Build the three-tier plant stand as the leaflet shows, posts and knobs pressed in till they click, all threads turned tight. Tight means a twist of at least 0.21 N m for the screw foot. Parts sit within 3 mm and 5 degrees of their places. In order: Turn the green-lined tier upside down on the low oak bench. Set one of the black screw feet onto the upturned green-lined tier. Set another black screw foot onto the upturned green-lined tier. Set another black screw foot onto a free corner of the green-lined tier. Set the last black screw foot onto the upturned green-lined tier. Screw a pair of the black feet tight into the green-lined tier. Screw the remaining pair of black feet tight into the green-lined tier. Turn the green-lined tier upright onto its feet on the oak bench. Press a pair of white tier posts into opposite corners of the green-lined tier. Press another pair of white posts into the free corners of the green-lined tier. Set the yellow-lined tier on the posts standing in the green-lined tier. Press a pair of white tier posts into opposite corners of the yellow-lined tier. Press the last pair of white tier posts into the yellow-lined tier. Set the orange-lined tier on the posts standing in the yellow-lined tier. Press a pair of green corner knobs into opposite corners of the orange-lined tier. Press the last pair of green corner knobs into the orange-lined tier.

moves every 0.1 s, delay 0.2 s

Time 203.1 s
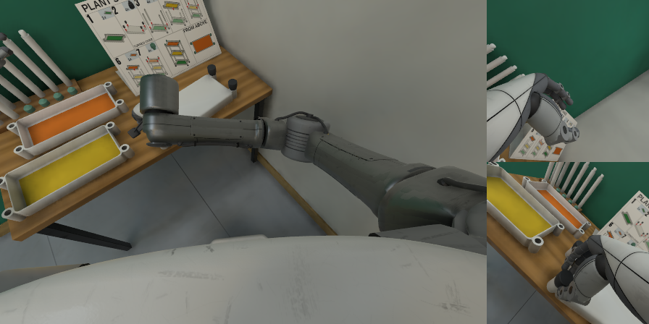C561 R433631345500600499422500563029t515526634i525572635m507571635r489543571e538604324 L374565353577483562564510423046t513480634i526418636m506418635r489456571e368609222 E494561

Rt502524493r500500497
R500498500t501517496i499493498m500490497r500500497
R499490500498500502500t501516496r500500497
R498479500495500505500t501517496m499491497r500500497
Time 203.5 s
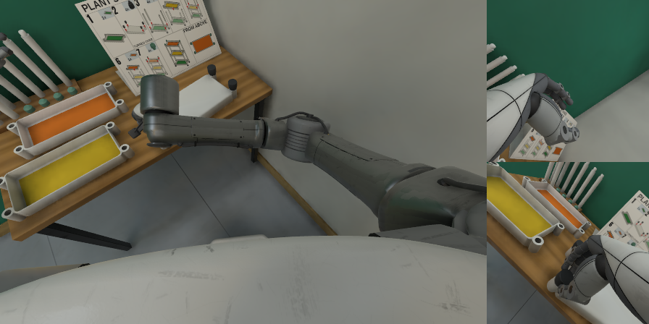C561 R433631345500600499422500563027t515528634i526571635m507571635r489543567e538604324 L374565353577483562564510423046t513480634i526418636m506418635r489456571e368609222 E494561

R497465501492501508500t501518495m499490496r500501497e500491507
R495456501490502511500t501517496r500501497e503482514
R494450502489502512500t501518495i499492498r500501497e508468523
R493448502488502513500t501521494i499491498m500489496r500501498e514459528
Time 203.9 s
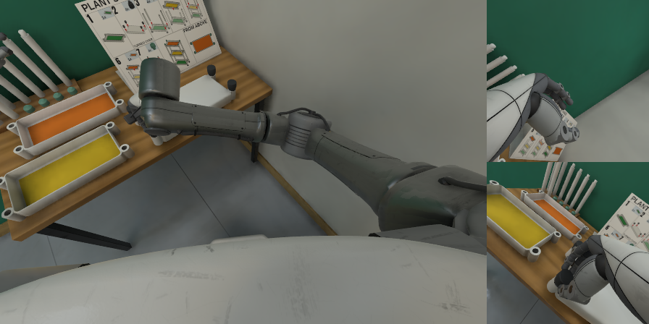C561 R431619346490599489423499564027t515528634i525571635m506571635r489544563e538600327 L374564353577483562564510423046t513480634i526418636m506418635r489456571e368609222 E494561

R493448502487502514500t502523493i499490497m500488495e514460525
R493450502487501515500t502524493i499489497m500487495r499502499e513465520
R493453502487501515500t502524493e508477512
R493456502487502514500t501524493e507483508
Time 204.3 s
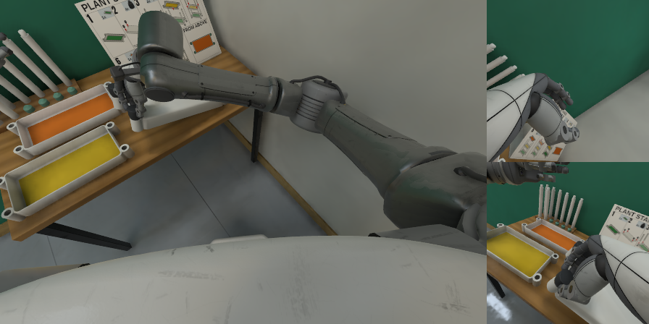C561 R427599346472592472425497566026t515528634i526571635m507571635r489545561e544585336 L374564353577483562564510423046t513480634i526418636m506418635r489456571e368609221 E494561

R493459502487502514500t501524493e506486506
R493461502487502515500t501524493e504493503
R493464501487502515500t501524493
R493468500488502515500t501524493
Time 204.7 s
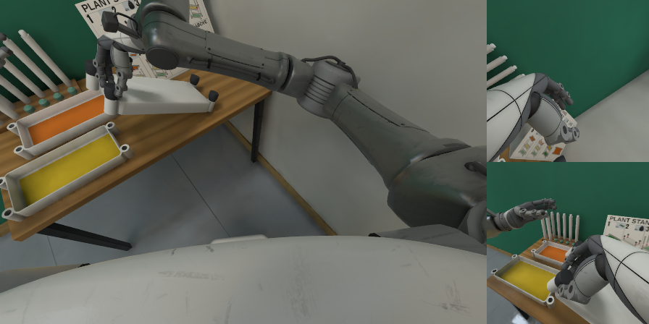C561 R422582346454578457428495569026t515528634i526571635m507571635r488547560e546580339 L374565352577483562564510423046t513480634i526418636m506418635r489456571e368609221 E494561

R493472500488502515500t501524493e499505498
R493475500488502515500t501524493e502502500
R493478501488502515500t501524493e501505498
R492482500488502515500t501524493e499509496 L501498499
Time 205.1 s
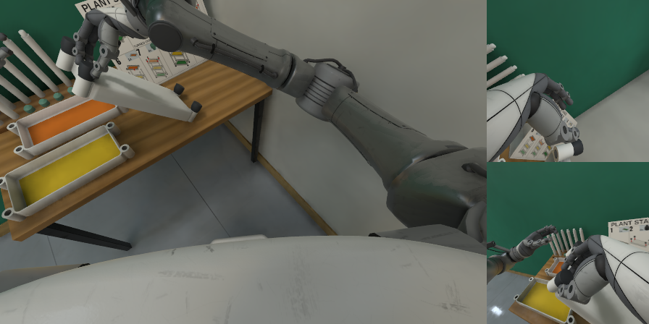C561 R418569346439558446431493572026t515529634i526571635m507571635r488547560e546581339 L374565352577483562564510423046t513480634i526418636m506418635r489456571e368609221 E494561

R492486500488502515500t501524493e500509496
R493490499489502515500t501524493e501510496
R494493500490502514500t501524492e500511495
R494496499491501512500t501524492i498489497e497513493
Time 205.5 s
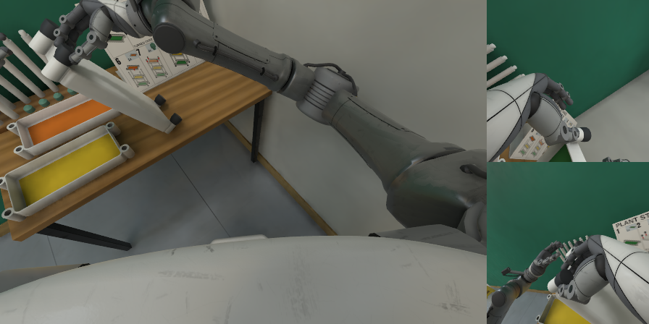C561 R414562346428535440434492575026t515529634i526571635m507571635r488547560e547585337 L374565352577483562564510423046t513480634i526418636m506418635r489456571e368609221 E494561

R496498499493501509500t501524492e495513493
R498499499495501506500t501524493
R499499499t501524493
R500500498499500502500t501524493
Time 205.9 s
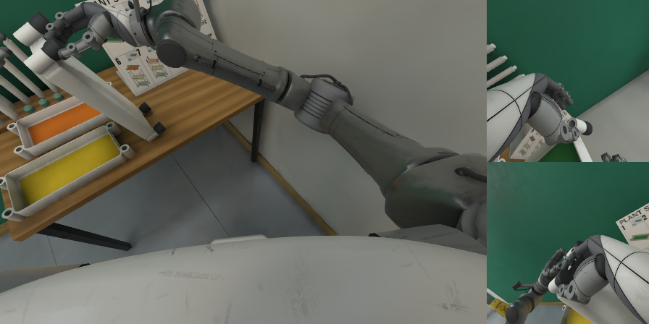C561 R412561346424519438436492577026t515529634i526571635m507571635r488547560e546590335 L374565352577483562564510423046t513480634i526418636m506418635r489456571e368609221 E494561

Rt501524492
Rt501524492
Rt501524492
Rt501524493
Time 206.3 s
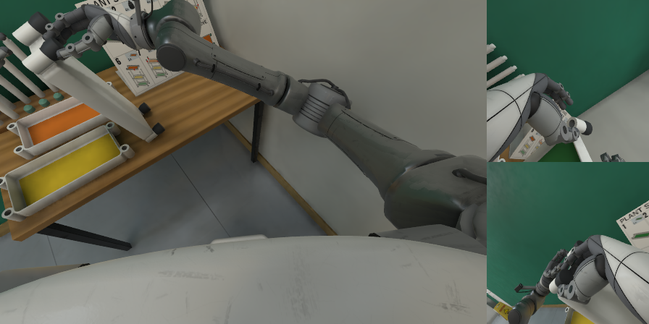C561 R412561346423517438436492577026t515528634i526571635m507570635r488547560e545591334 L374564353577483562564510423046t513480634i526418636m506418635r489456571e368609221 E494561

Rt501524493m500488496 L502499499501500499500
Rt501524493 L504502502502500497500
Rt501524493 L506505505504500495500
Rt501524493 L507506507505500494500
Rt501524493 L508506507505500494500
Rt501524492 L509502507
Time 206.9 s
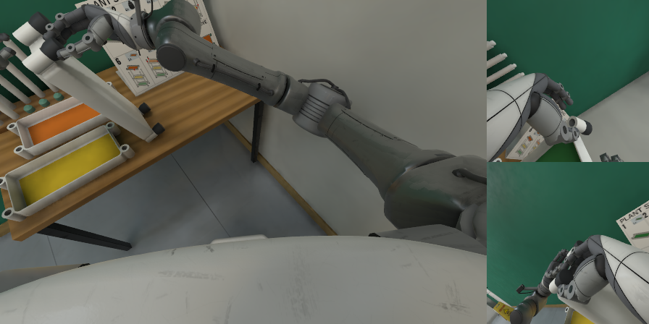C561 R412561346423517438436492577026t515528634i526571635m507570635r488547560e545591334 L375566354576477561564510424046t513480634i526418636m506418635r489456571e372614224 E494561

Rt501525492 L511498508501500498500
Rt501524493 L512495508
Rt501524493 L512495507e501502510
Rt501524493 L512494507e503503511
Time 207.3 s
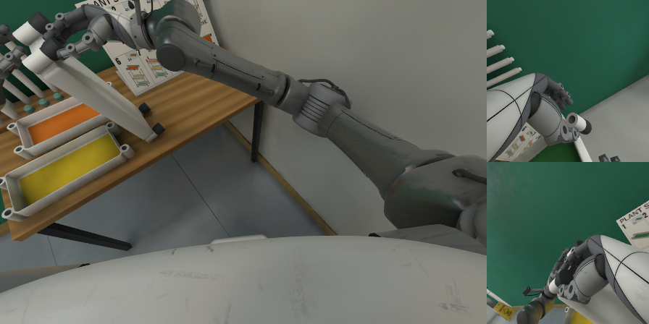C561 R412561346423517438436492577026t515528634i526571635m507570635r488547560e545591334 L378567357575471560564510424046t513480634i526418636m506418635r489456571e374617228 E494561

Rt501524493 L510495506t500498500i500503500m500502500e506506511
Rt501524493 L507497503501500501500t501495500i500506500m500505500e505505508
Rt501524493 Li500506500e501501502
Rt501525493 L502498498t501496500i500506500m500505500
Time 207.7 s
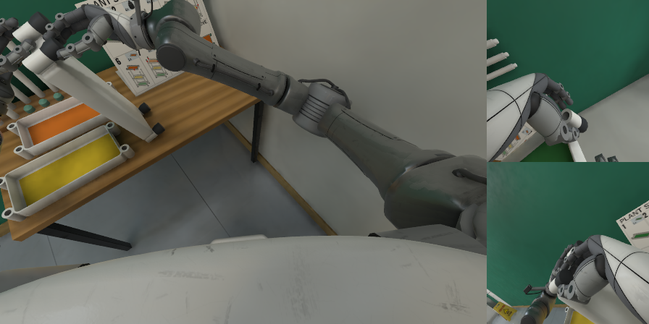C561 R412561346423517438436492577026t515528634i526571635m507570635r488547560e545591334 L382565360575471560564510424044t514480634i526420636m506419635r489456571e376619232 E494561

Rt501525493 Lt501496500i500506500m500505500
Rt501525492 L502499498500500499500i500506500m500505500
Rt501524492 Lt501496500i500507500m500505500
Rt501524492 Lt501496500i500507500m500505500
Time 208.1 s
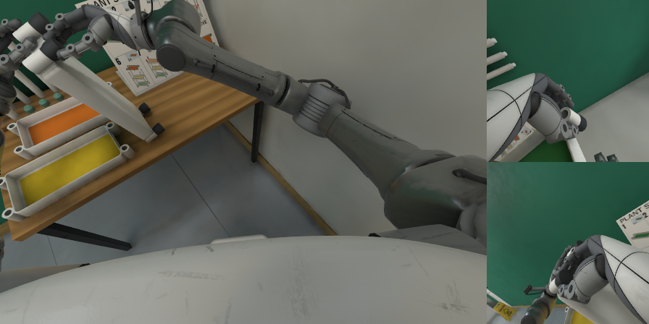C561 R412561346423517438436492577026t515528634i526571635m507570635r488547560e545591334 L383565360575471560564511424031t515474634i526428636m506426635r489456571e376619231 E494561

Rt501524492 Lt501496500i500507499m500505500
Rt501524493 Lt501496500i500501499m500502500
Rt502525492m499489496 Lt500495499i499505499m500503499
Rt502525492 L502498500t501488497i498508498m500505497r500500497
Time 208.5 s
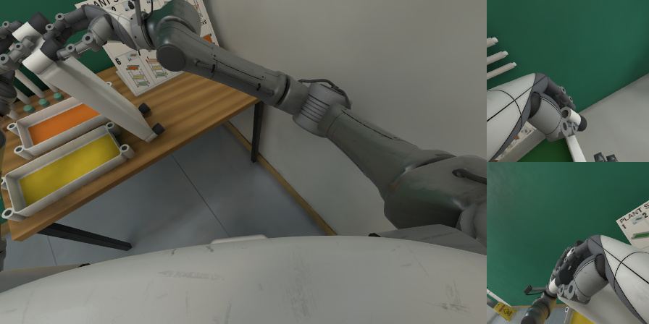C561 R412561346423517438436492577026t515528634i526571635m507570635r488547560e545591334 L383565360575471560564510424023t515471634i526433636m506431636r489456571e376619231 E494561

Rt502525492 Lt501486496i498510497m500507497
Rt502525492 Lt501489497i499508497m500505497r500500497
Rt501519495i498492498m500491497 Lt501489497m500505498r500500497
R500500499500500500500t500506499i499497499m500497499 Lt501489497r500500497
R501500500499500499500t500499500i500501500m500501500 L501499499t501488497r500500497
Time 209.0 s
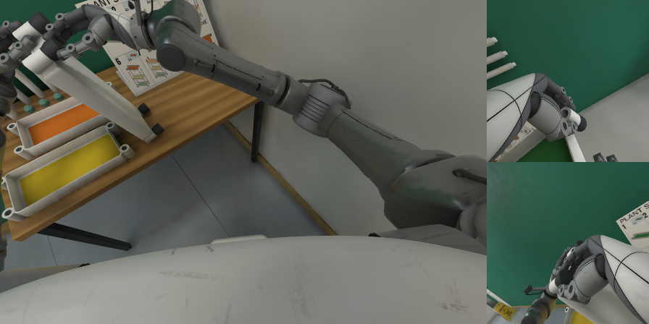C561 R412561346423517438436492577026t515528634i526571635m507570635r488547560e545591334 L383565360575471560564510424021t515470634i526435636m506431635r489456568e377619232 E494561

R501500500500500500500 Lt501488497m500506498r500499497
R503499501i500501500m500501500 Lt501488497r500499497
R509497505t500500499i500501500m500501500 Lt501487497r500499497
R517495512t500498500i500503500m500503500 Lt501487497
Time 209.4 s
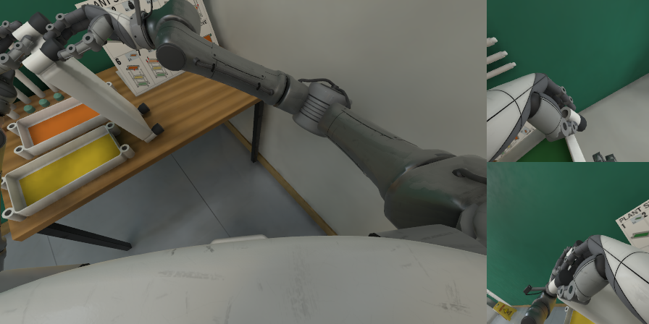C561 R412562346423517438436492577030t514526634i526572635m507572635r488547560e545591334 L383565360575471560564510424021t515470634i526435635m507431635r489456564e376619232 E494561

R524493517t499494500i500507500m500507500r500499503 Lt501486497r500499498
R527491519i500507500m500508500r500499506 Lt501486497i498508498
R519486518500503499500t499497500 Lt501486496m500507497r500499499
R506481514499505497500r501499506 Lt501486496
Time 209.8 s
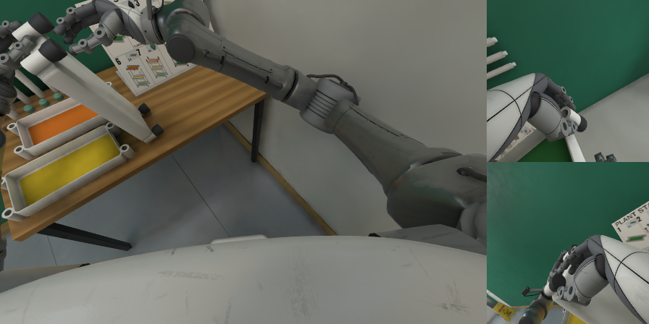C561 R418560352423517438437492577038t514522634i526577635m507577635r489546562e553587337 L383565360575471560564510424021t515470634i526435636m507431635r489455561e376619231 E494561

R482477503499508495500r501499505 Lt501486496r500499500
R464474493499510493500r500498504 L502498500499500501500t501486496
R455468489500512492500r500499502e451475503 L509497505497500503500t501486496
R461462493501512490500e459456508 L518494512495500506500t501486496
